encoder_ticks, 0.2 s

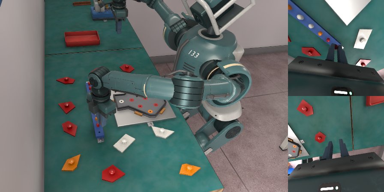R joints 147 82 -121 117 -71 110 -144, 329 -383 172, 0 0 -100, 1 -100 0, 22. L joints 119 28 -124 90 -64 72 -100, 503 151 64, 1 0 -100, -50 86 0, 11. Torso joints 252. Base. Camera 588 813 762, -26 -72 -64, -96 28 8
3722,2978,676,3378,1239,3297,408,22,3399,2367,639,3069,1321,2873,913,11,252,0,0,2048

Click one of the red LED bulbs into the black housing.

3720,2979,675,3380,1237,3295,407,22,3446,2366,638,3157,1336,2861,985,0,254,0,0,2048
